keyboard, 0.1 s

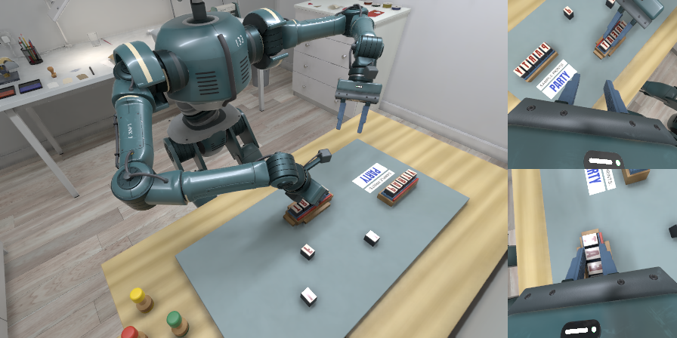R 140 546 476, 49 78 38, 61 0 -79, 26. L 243 434 615, -22 82 -53, -93 0 37, 45. Base. Camera 1406, -4 69 73, 100 6 0

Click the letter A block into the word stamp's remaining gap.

R> z40
